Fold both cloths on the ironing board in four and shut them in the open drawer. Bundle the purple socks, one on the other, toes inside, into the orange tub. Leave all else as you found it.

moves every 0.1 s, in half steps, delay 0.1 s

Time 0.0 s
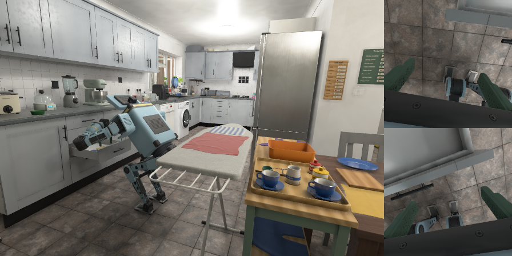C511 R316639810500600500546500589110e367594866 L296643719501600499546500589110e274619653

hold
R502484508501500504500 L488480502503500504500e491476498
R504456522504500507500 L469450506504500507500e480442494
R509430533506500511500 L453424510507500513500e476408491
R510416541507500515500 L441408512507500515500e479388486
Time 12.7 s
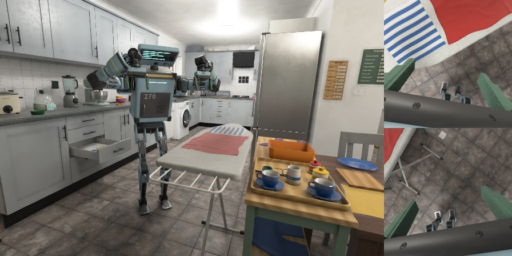C511 R413506575513595473411500455110e341495594 L520506628513596473410500456110e547495697

hold
R497516505501480504460e482494504 L494516501504520499460e505494513
R493534507502460508460e465486509 L487534505507540496460e511486524
R490544510504446511460e460480512 L483546508511554496460e512480530
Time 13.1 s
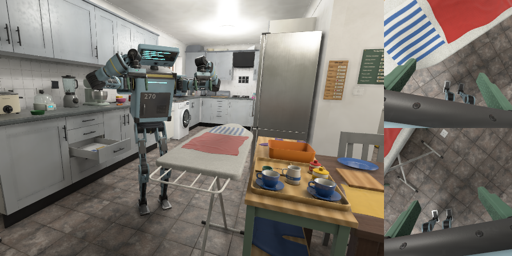C511 R412509575514596475416498446093e339494594 L519508628511596474406501465099e547495698

R488550513505440513460e466490511 L481550508513560495460e509488523
R491552514504436511464e475508507 L481552508513564495460e504506511
R491558514505436513500e482522504 L479556508513564495473e502522502
R488556513505436513500 L481556508513564495500e500524498
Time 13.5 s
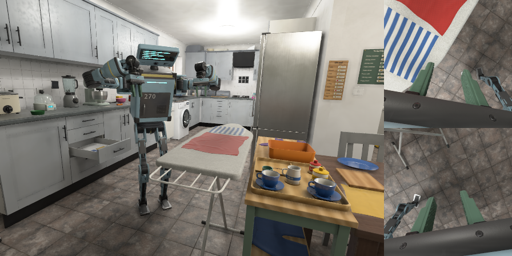C511 R410520578514598485448494414036e332493596 L515520630504598480401506511041e549493703

R486552513505436513500 L482554510513564495500
R486552513505436513500 L482552510513564495500
R486556513505436513500 L482556510513564495500
R486554511505436513500 L483554508513566495500
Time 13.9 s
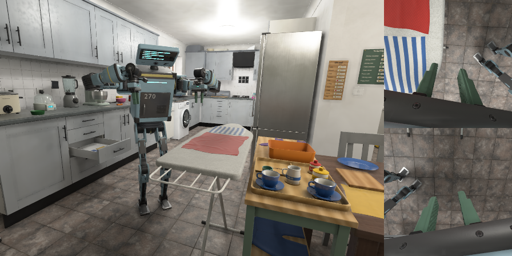C511 R407532581509599494495495400036e330498597 L511532632499599489418505556036e549498702

R486552511503436514500 L484552509513564495500
R489544508502446510500 L487544509511554496500
R491534508504458507500 L489534506507542496500
R495520505501476506500 L495520503504524499500
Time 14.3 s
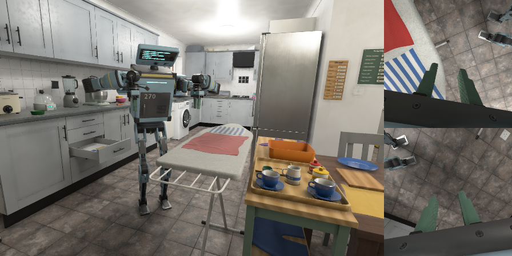C511 R405542583502600500538499407036e330502597 L508542634499600499450501587036e547503699

R498506500500492502500
L500500500500500500500
R500500500
L500500500
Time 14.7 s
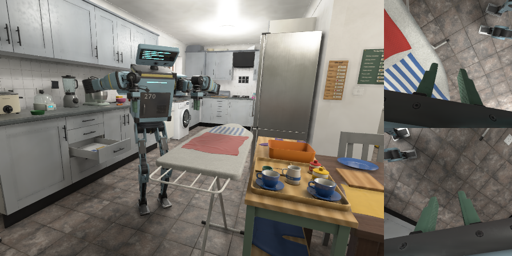C511 R404544583500600500545500410036e330503597 L507544634500600500456500590036e547504699

hold
B501499501
B505496505
B510492511
L499500496 B516488517
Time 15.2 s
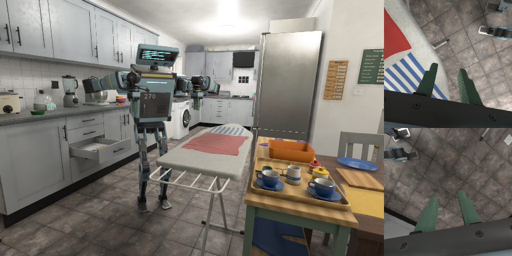C511 R405544583500600500545500411036e330503596 L508544634500600500455500589036e547504698

B522484523
B527480528
B531477533
B535475537
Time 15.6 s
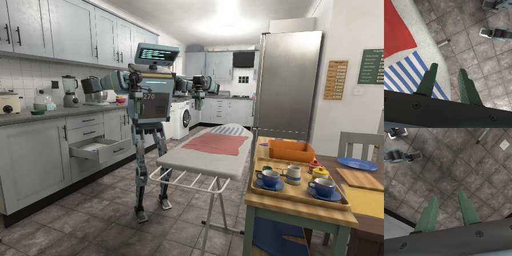C511 R411544572500600500551500414036e336503580 L511544630500600500449500586036e545504696

B539472542
B543470545
B546468548
B548467550
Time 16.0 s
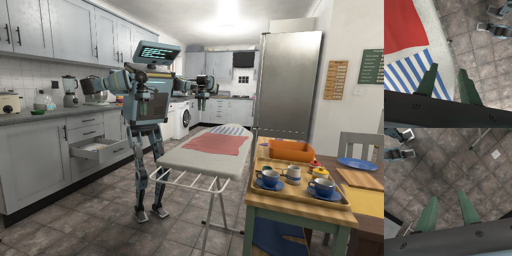C511 R426544552500600500561500421036e351503551 L517544622500600500439500579036e544504693

B549465551
B550465552
B550465553
R502500500 B550465553
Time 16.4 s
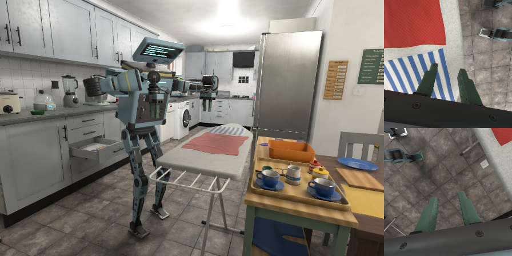C511 R448544530500600500573500431036e374503518 L527544614500600500427500569036e542504688

B549465552
B548467550
B545468547
B542470545
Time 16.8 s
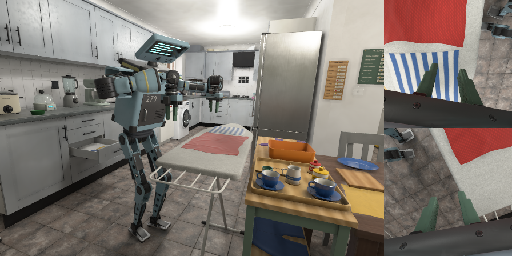C511 R473544512500600500583500444036e402503488 L538544607500600500417500556036e541504683

B539472541
B535475537
B531478533
B526481528
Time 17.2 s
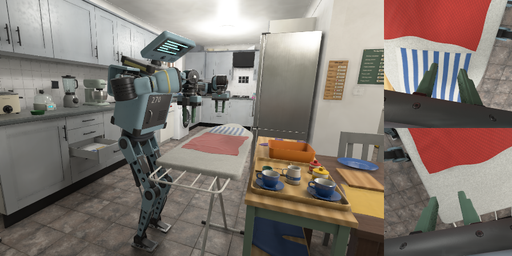C511 R496544501500600500589500455036e428503468 L548544603500600500411500545036e541504678

B521484522
B515488517
B510492511
B505496505
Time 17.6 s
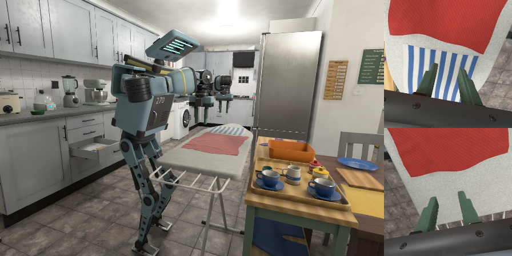C511 R510544495500600500592500462036e445503457 L554544601500600500408500538036e541504676

hold
hold
hold
hold
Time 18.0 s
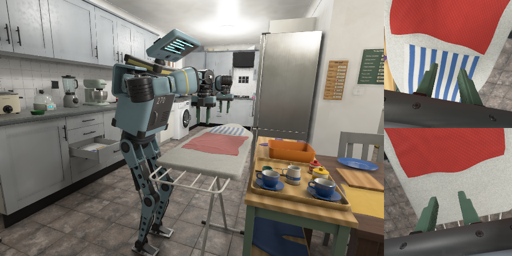C511 R510544495500600500593500462036e445503456 L554544601500600500408500538036e541504676

hold
R533518499 L527518480
R567536499 L554536462
R591552496500500502500 L573552448500502502500
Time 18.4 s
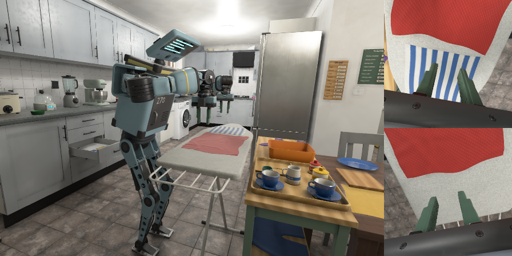C511 R513545495500600500592500462036e447504457 L556545600500600499408500538036e542505674

R601556496500502502500 L584556440
R605558497 L585556438502500500500
R603556495 L583556438502500500500
R595556495500500500500 L576556444
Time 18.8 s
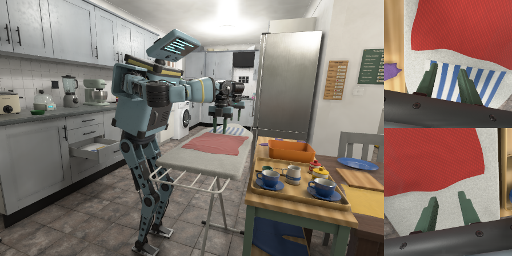C511 R534557494498600501592502461036e463509467 L573556588498600500408498539036e544509658

R585554497 L570554451500502500500
R565552499 L554552462
R540552498e533510540 L534552475
R520552498500502498500 L518554488
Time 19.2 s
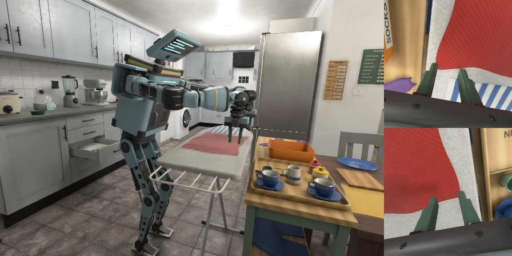C511 R552569493497600501592503461036e477512481 L588568577497600501408497539036e543512638

R508552500 L505552495
R500540500 L500540500
R500516500
hold
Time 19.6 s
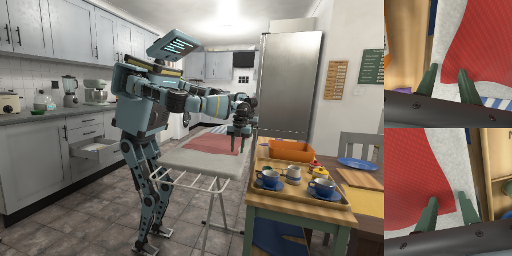C511 R554579493498600501592502460036e479516485 L590579576498600501408498539036e541516633

L500500500
hold
hold
L500502498
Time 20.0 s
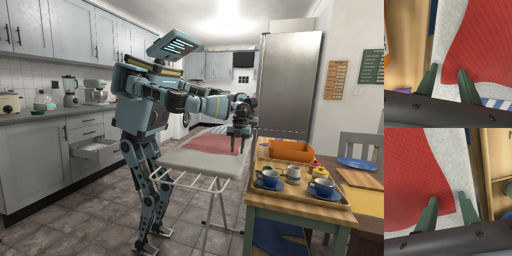C511 R554579493498600501592502460036e479516485 L590579576498600501408498539036e541516633

R500502500 L500504498
R500506500 L500506500
R500506500 L500506500
R500506500 L500506500
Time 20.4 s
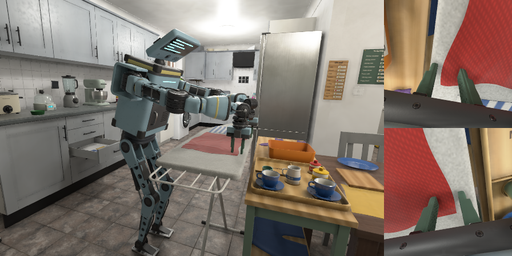C511 R554580493498600501592502460036e479517485 L590580576498600501408498539036e541517633

R500506500 L500504500
R500506500 L500506500
R500506500 L500506500
hold
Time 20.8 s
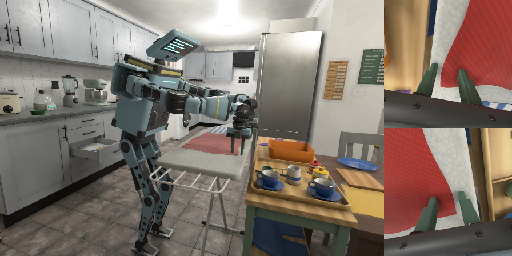C511 R554581493498600501592502460036e479517485 L590581576498600501408498539036e541517633

hold
R498506500500500500491 L500506500500500500491
R496506503 L496506503
R495506503500500500484 L495504503500500500485
R495506503 L495504503
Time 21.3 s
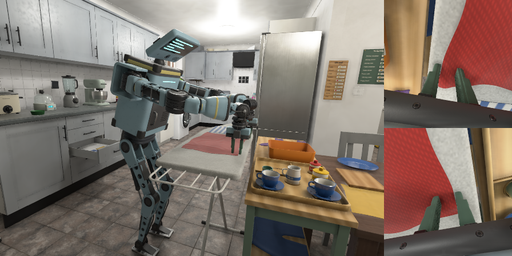C511 R553581494498600501592502461017e479517485 L589581576498600501408498540018e541517634

R494506501500500500491 L495506503500500500491
R490506502 L493506504
R492506502500500500495 L493506506
R490504502 L491506506
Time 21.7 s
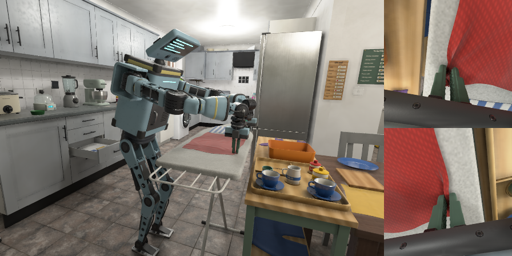C511 R552581494498600501592502461003e478517483 L588581577498600500408498540009e541518635

R491506504 L491506506
hold
R496506501
hold
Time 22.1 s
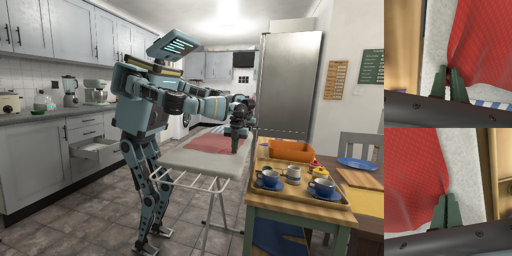C511 R551581495498600501592502461003e477517482 L587581577498600500408498540009e541518637

hold
R481474506497500496500 L481476508499500496500
R464444514496500491500 L464446515498500490500
R451426518495500487500 L451426522495498487495
R440430525493500487500 L440428525493498485500
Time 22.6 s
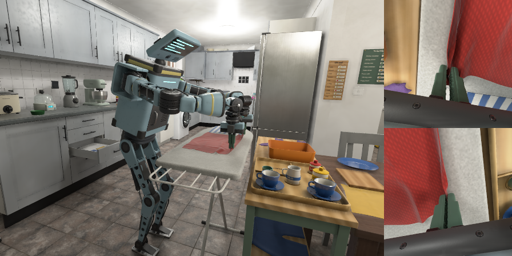C511 R546573497503600499592496461002e472516476 L582574579503600499408503540007e543517645

R434438528493500485500 L434438528493500485500
R428448529493500485500 L428448529493500485500
R421460531492500483500e443484459 L421460531492500483500e493488567
R417472533492500481500 L417472533492500481500
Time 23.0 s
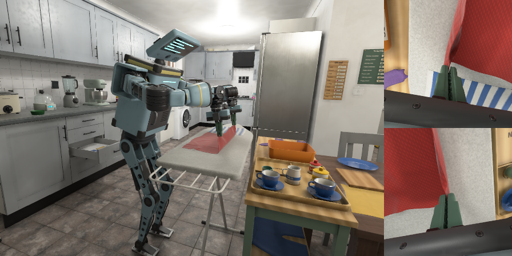C511 R531560503515599493591483461002e460512466 L567561585516599494409517539003e543514661

R413488536492500481500 L413488536492500481500
R413504536492500483500 L413504536492500483500
R417520535492500483500 L415520534492500483500
R421532533494500483500 L421532531492500483500
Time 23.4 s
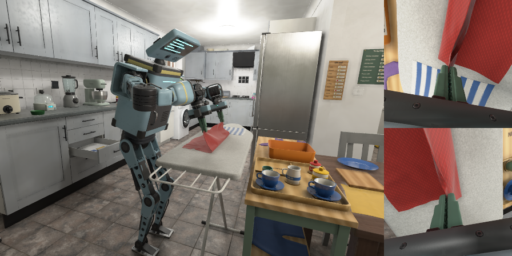C511 R513558510530595487587468463002e449512459 L548559593530595488413532537003e540515674

R430544529495500485500 L428544527493500485500
R442550524496500489500 L440550525496500489500
R455550519497500495500 L455552519499500494500
R464548515e488524502 L466548515500500498500e489524508
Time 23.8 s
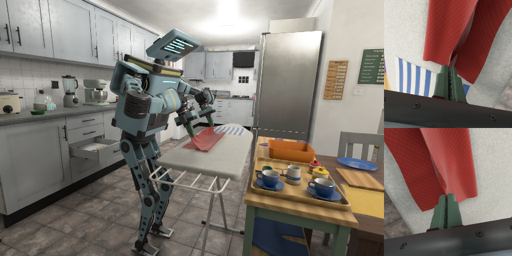C511 R498568516539590483583457464002e441519458 L533568598539591484417542536003e536522680

R470548512e491522504 L470548512
R476546511500500500523e491524504 L473544510500500500522
R485528507 L483526506
L494510501
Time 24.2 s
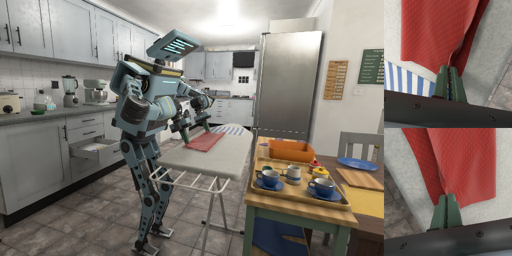C511 R492578519539590483583457465002e438524458 L527578601540590484417543536011e533528681

hold
hold
hold
hold
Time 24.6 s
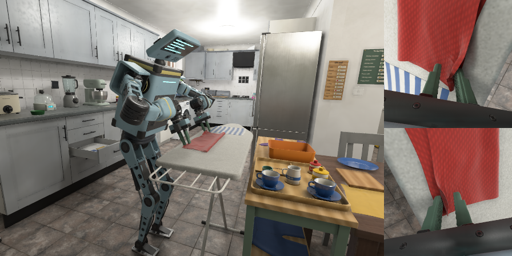C511 R492578519540590483583457465025e438525459 L527578601540590484417543536025e533528681

hold
R496498501501500504500 L496500503501500504500
R481492508509500523500 L483496508508500521500
R470478514519500543511 L470484514518500539500
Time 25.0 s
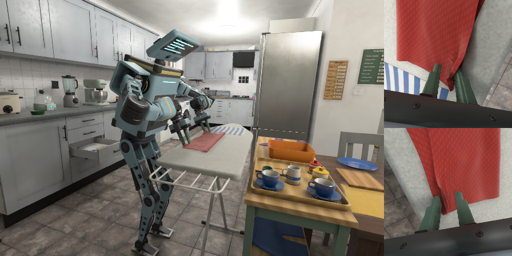C511 R491577519536592484584460464025e438524459 L526578601537592485416540536025e533528682

R489446515522500549500 L482454510519500545500
R520418516519500541500 L505428505519500541511
R559418527511498526500 L538422505512500528500
R587436535505498513500 L567430507508498517500
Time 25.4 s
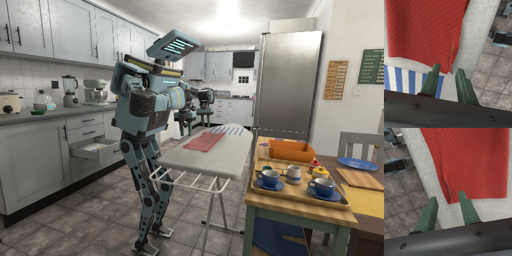C511 R492564523506600497592493461036e445517459 L525567603508600497408508539035e536521679

R600448541502498508500 L584438509504498509500
R603450542e589470555 L588444509503498504500
R602450540502498502500e581466559 L589446506500498502500
R600452539 L587446507500498502500
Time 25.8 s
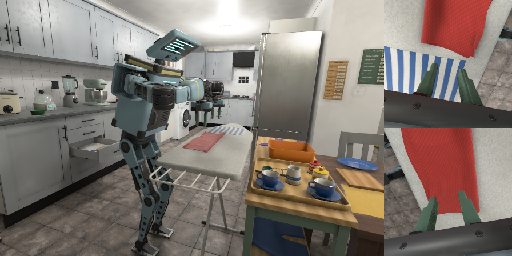C511 R513552532501600499593499462036e466511470 L543553605501600500407501538036e538512680

R587462535500500502500e563466557 L575456507502498502500
R569468527500500500500e546454544 L558466504502498502500
R538482515e523466522 L531482502
R511494504
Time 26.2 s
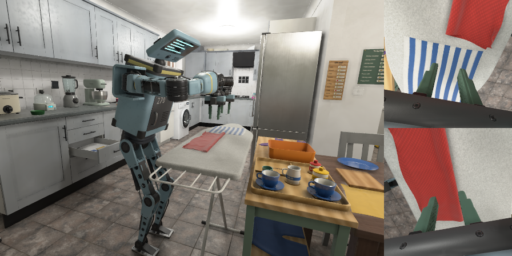C511 R531544539499600500593501463036e480503482 L558545606499600501407499537036e540507678

hold
hold
hold
B500503500
